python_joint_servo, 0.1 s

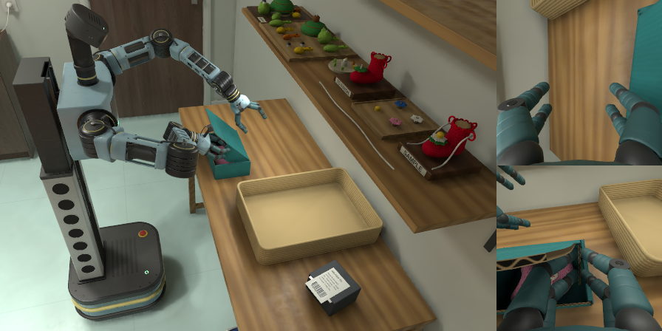R joints 92 36 -114 128 -163 85 24, 509 -98 134, 86 -3 -50, -7 -99 -7, 0, tips 19 -6 131, 19 8 131, -19 7 132, -19 -6 131. L joints 108 18 -119 77 -95 39 -116, 669 36 167, 59 -25 -77, -80 -3 -60, 84, tips 19 50 131, 19 -50 131, -19 -51 131, -19 50 131. Torso joints 647. Base. Camera 211 -1249 1070, 25 72 -64, 96 -28 7
right.servo_j([1.602, 0.637, -1.993, 2.237, -2.853, 1.485, 0.414])
right.gripper.move(0.000)
right.move_thumb(0.019, -0.006, 0.131)
right.move_index(0.019, 0.008, 0.131)
right.move_middle(-0.019, 0.007, 0.132)
right.move_ring(-0.019, -0.006, 0.131)
left.servo_j([1.877, 0.322, -2.085, 1.339, -1.660, 0.681, -2.032])
left.gripper.move(0.084)
left.move_thumb(0.019, 0.050, 0.131)
left.move_index(0.019, -0.050, 0.131)
left.move_middle(-0.019, -0.051, 0.131)
left.move_ring(-0.019, 0.050, 0.131)
torso.move(0.647)
base.move(0.000, 0.000, 0.000)

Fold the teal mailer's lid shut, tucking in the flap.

right.servo_j([1.601, 0.638, -1.993, 2.235, -2.854, 1.482, 0.416])
right.move_thumb(0.019, 0.006, 0.125)
right.move_index(0.019, -0.007, 0.124)
right.move_middle(-0.019, -0.012, 0.122)
right.move_ring(-0.019, 0.010, 0.122)
left.servo_j([1.814, 0.244, -2.112, 1.293, -1.722, 0.637, -2.020])
left.gripper.move(0.085)
left.move_thumb(0.019, 0.051, 0.131)
left.move_middle(-0.019, -0.051, 0.132)
